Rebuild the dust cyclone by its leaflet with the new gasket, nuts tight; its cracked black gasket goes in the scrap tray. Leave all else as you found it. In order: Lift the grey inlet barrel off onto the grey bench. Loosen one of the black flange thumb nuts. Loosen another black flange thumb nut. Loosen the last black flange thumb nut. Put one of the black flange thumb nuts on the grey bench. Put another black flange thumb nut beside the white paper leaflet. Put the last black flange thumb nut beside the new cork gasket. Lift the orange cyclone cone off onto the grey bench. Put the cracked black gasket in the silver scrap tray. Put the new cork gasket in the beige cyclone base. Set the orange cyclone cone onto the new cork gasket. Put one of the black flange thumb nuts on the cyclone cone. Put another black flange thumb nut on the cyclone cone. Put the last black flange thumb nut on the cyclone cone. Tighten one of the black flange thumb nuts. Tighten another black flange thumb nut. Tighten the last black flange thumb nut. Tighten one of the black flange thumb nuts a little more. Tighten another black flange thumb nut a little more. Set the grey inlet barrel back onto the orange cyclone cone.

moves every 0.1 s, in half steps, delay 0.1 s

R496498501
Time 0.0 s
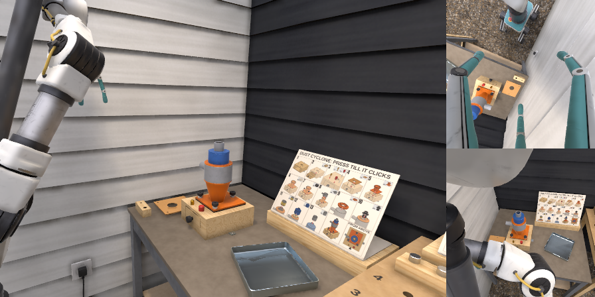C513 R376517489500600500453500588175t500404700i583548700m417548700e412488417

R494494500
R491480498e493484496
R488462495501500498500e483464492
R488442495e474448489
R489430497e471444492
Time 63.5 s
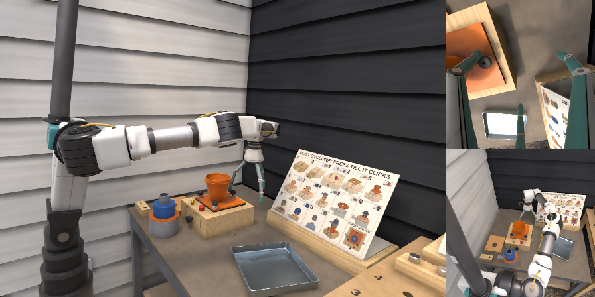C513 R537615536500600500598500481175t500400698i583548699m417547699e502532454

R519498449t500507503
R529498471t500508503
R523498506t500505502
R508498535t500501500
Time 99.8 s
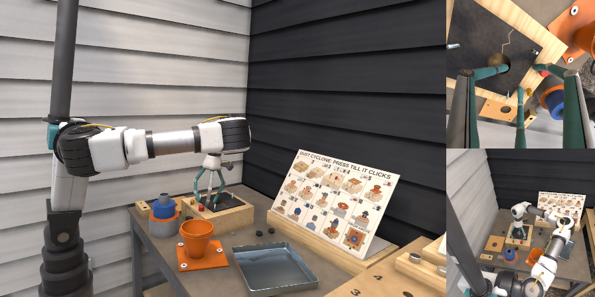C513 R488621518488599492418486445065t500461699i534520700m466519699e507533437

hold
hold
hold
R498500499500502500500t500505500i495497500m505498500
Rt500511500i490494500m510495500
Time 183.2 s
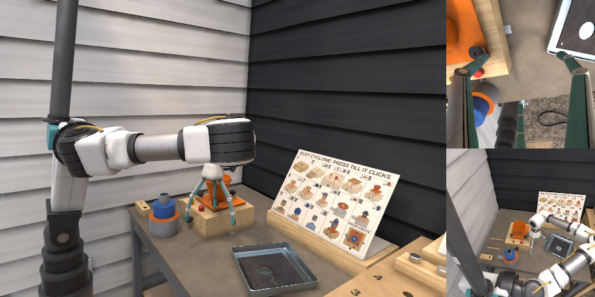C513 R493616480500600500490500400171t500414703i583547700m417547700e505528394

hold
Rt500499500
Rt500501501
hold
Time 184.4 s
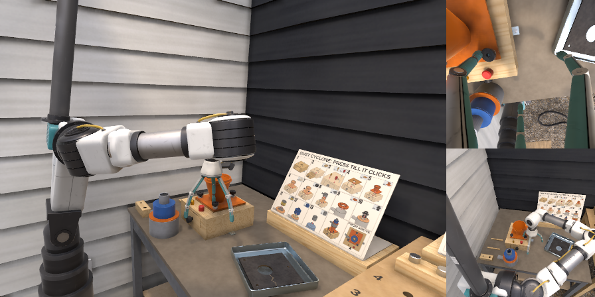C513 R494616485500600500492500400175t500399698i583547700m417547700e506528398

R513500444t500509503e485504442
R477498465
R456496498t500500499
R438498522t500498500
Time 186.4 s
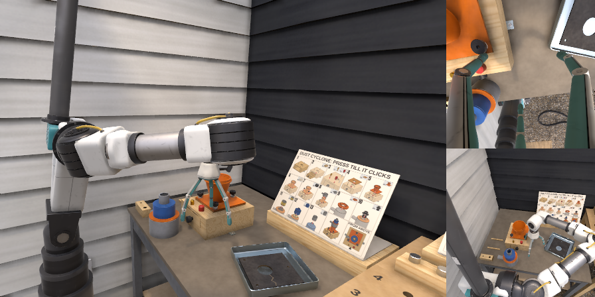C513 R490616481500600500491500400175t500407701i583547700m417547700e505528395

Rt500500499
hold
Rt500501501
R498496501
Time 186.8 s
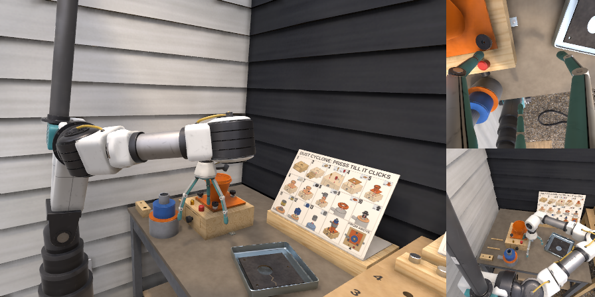C513 R488616482500600500491500400175t500404699i583547700m417547700e506528396

R498488501
R498476501
R504458499e494484487
R517442495500498500500e491480484
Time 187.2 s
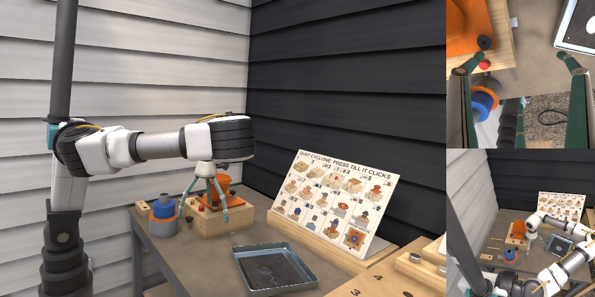C513 R488614482500600500491500400175t500404700i583547700m417547700e505528396

R547430489500488500500e487476470
R577424486500474500500e487486462
R605424490500456500500e490490474
R621428502500440500500e495492491
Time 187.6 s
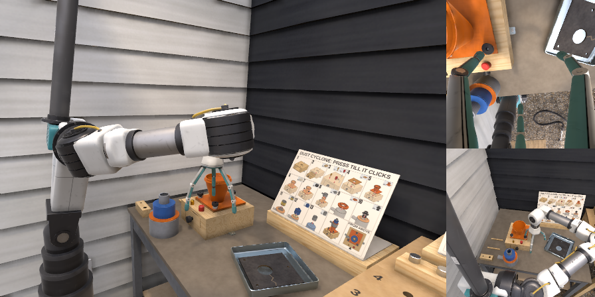C513 R494606481500600500496500400175t500404700i583547700m417547700e504524393

R629434523500426500500
R629442544499418498500
R625454566499410498500
R620466584499406498500
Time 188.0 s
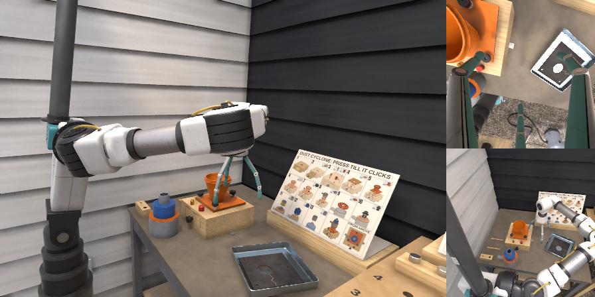C513 R517594484499600500537501407175t500404700i583547700m417547700e504523394

R612484599499404498500
R604502607501406498500e512506630
R590524616501410498500e508520637
R573542623501414496500e501530641
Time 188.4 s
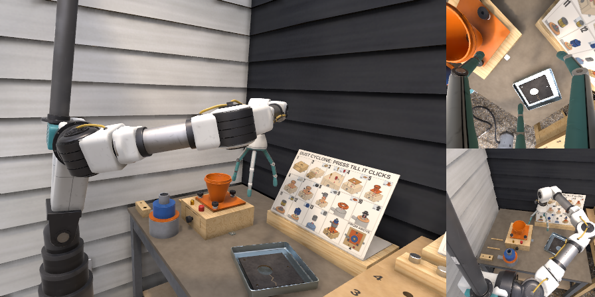C513 R535592498498600500577501437175t500404700i583547700m417547700e507523412

R545560627501422496500e495540641
R518570626501434496500
R487576608501454498500
R470576584501472498500
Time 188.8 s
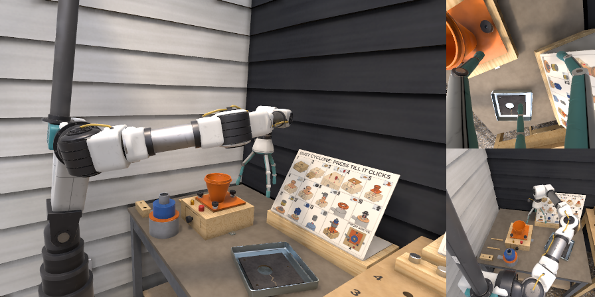C513 R543601518499600499596501472175t500404700i583547700m417547700e507528434

R469570553
R479556527
R488540510
R493526504
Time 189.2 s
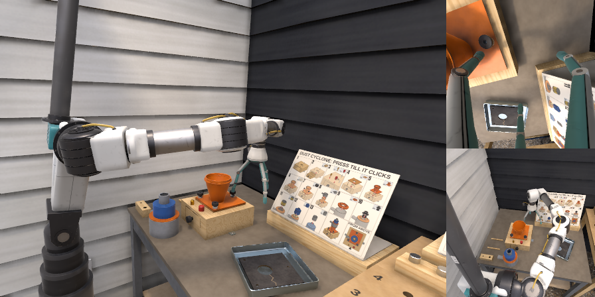C513 R539612526500600499598500481175t500404700i583547700m417547700e505533444

R496514501
hold
hold
hold
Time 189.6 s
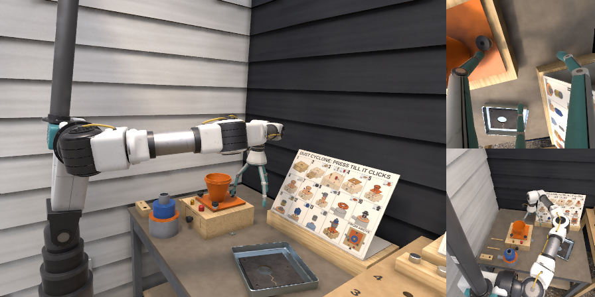C513 R539615526500600500598500481175t500404700i583547700m417547700e506535444

hold
R479498508
R468498518
R476498532
R496498543
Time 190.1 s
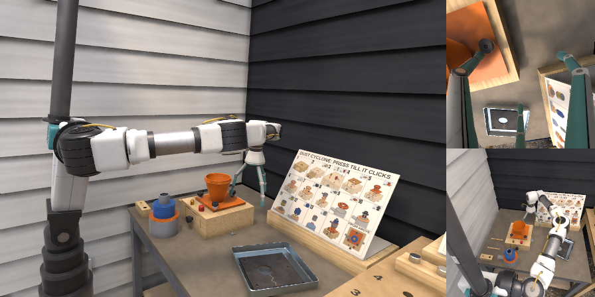C513 R536615528500600500598500481175t500404700i583547700m417547700e506535444

R515498552
R527498557t500502500
R537498541t500507502
R540500516t500511504
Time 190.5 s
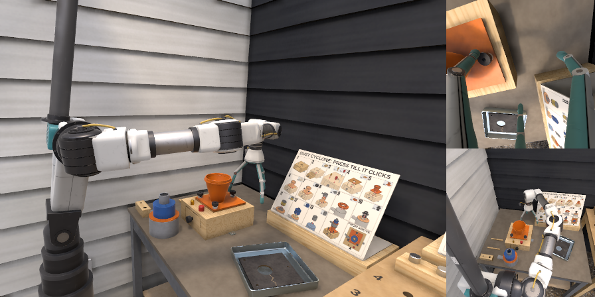C513 R538615536499600500598501482175t500397697i583547700m417547700e503537452

R522500483t500510504
R499498461t500503501
R479496448t500499500
R468498440t500496498
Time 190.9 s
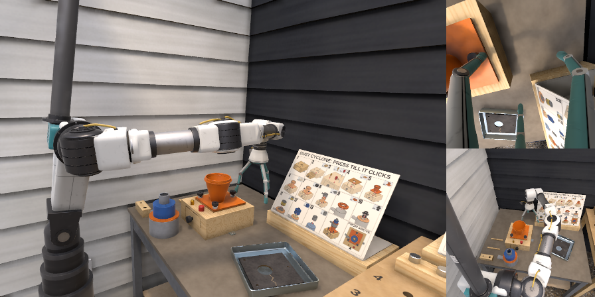C513 R542615535500600500598500479173t500412702i583547700m417547700e502537455

R456500454t500489497
R451500483t500486495
R467498516t500486495
R493496540
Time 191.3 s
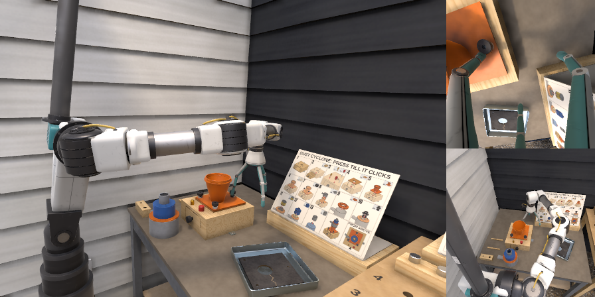C513 R537615528500600500598500480175t500404699i583547700m417547700e505536444

R515498552t500501501
R526498555t500505502
R534498538t500509504
R537500514t500511504
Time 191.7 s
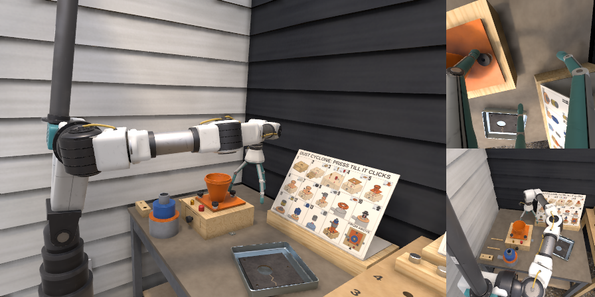C513 R538615536499600500598501481175t500397697i583547700m417547700e503537453

R522500483t500510504
R497498461t500505502
R479496448t500500499
R467498443t500496498
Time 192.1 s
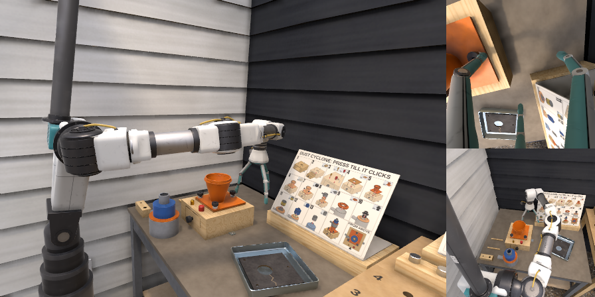C513 R542615534500600500598500480173t500412702i583547700m417547700e502538455

R457498458t500490497
R452496485t500486496
R470496517t500486496
R493496540
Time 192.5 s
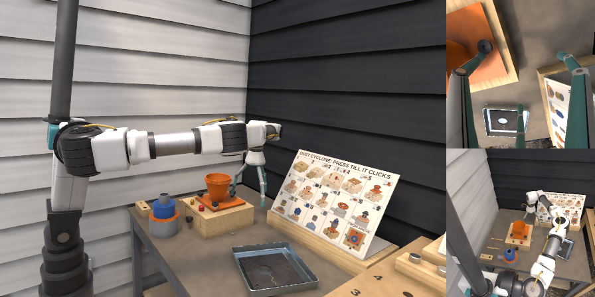C513 R537615528500600500598500481175t500404699i583547700m417547700e506536444

R515498552t500501500
R524498554t500505502
R534498538t500509503
R539498514t500512504
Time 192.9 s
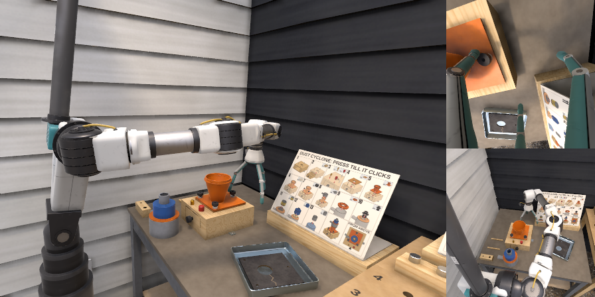C513 R538615536499600500598501481175t500397697i583547700m417547700e503537453

R523500485t500511504
R498498463
R479496448t500499500
R467496443t500495498e525486426
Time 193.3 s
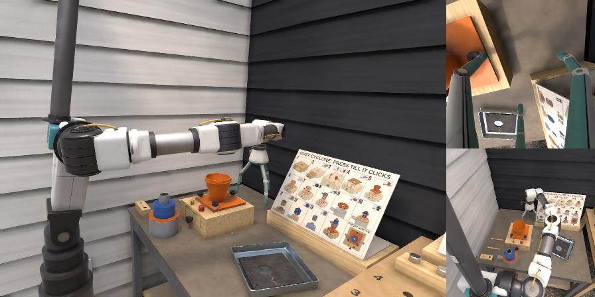C513 R542615534500600500598500480172t500412702i583547700m417547700e502538455

R457500458t500489496e517486443
R452498485t500486495e508492471
R468496518t500486495
R493496540
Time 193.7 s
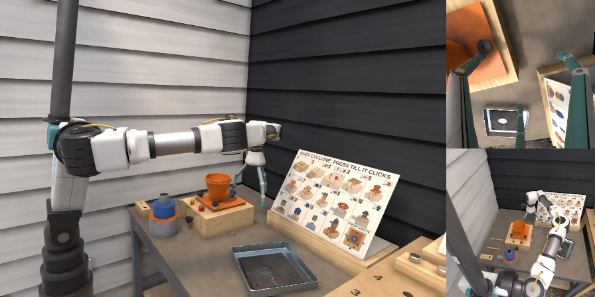C513 R537616528500600500598500481175t500404699i583547700m417547700e505535444

R515496552t500501501
R526498553t500505502
R534498538t500509504
R537500514t500512505
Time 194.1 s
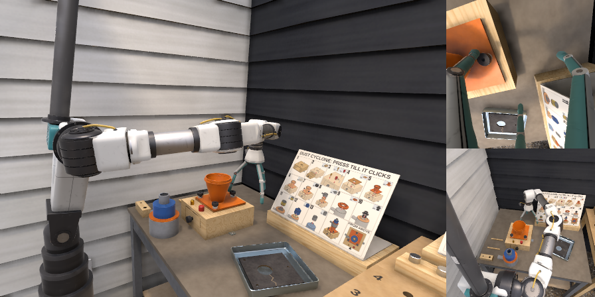C513 R538615536499600500598501481175t500397696i583547700m417547700e503537453

R522500483t500511504
R497498461t500506502
R480496445t500499500
R473496437t500495498
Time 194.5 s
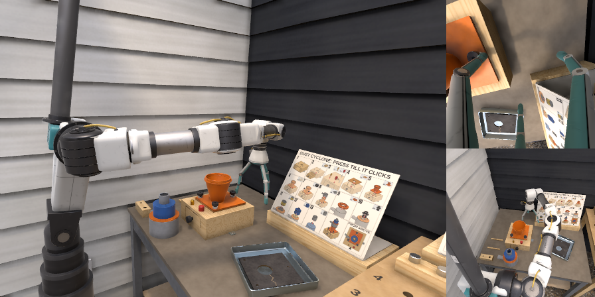C513 R542616535500600500598500480174t500411702i583547700m417547700e502538454

R475500449t500489496
Rt500487495
Rt500495498
Rt500501500
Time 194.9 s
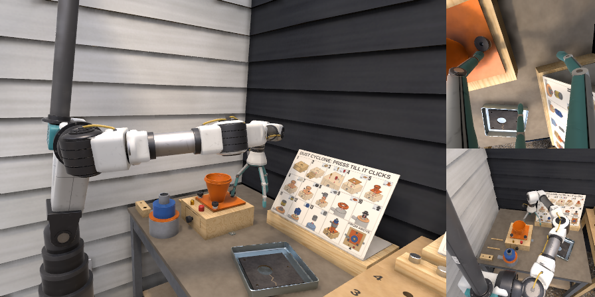C513 R539615527500600500598500481175t500403699i583547700m417547700e506536444

Rt500502501
hold
R494496502
R481498507
R469498515
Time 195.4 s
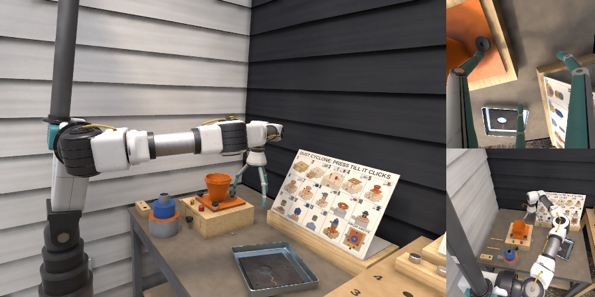C513 R539616527500600500598500481175t500404699i583547700m417547700e506536444

R477498529
R497496540
R515498552
R527496557
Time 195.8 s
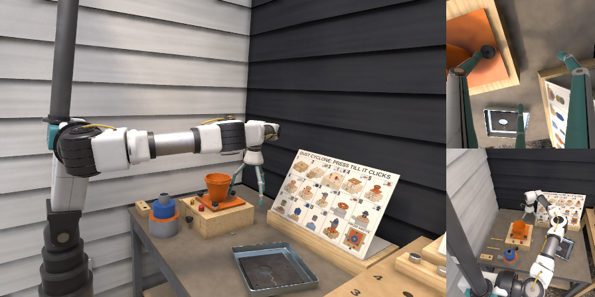C513 R536616531500600499598500482175t500401698i583547700m417547700e505536447

R537496541t500507503
R542498515t500511504
R524500483t500510504
R499498461t500505502
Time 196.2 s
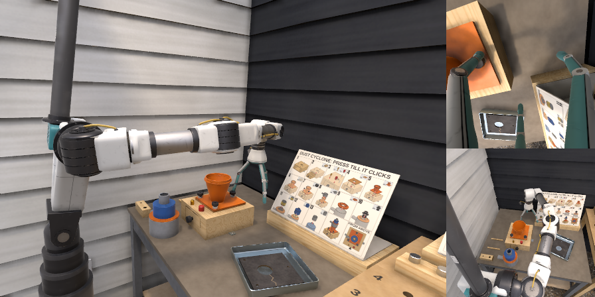C513 R541616537499600500598501481175t500406700i583547700m417547700e501538457

R479496448t500500499
R467496443t500496498
R457498458t500490497
R452498485t500486496
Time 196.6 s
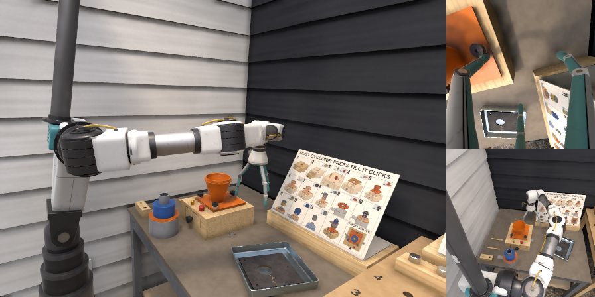C513 R540616529500600500598500480171t500415702i583547700m417547700e504537448

R468498518t500486496
R493498540t500493497
R515498552t500501500
R526498553t500505502
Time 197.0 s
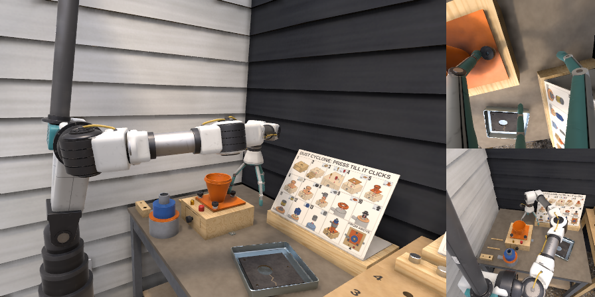C513 R536616531500600500598500481175t500398697i583547700m417547700e505536447

R536496538t500509504
R539498514t500511504
R523500485t500510504
R499498461t500505501
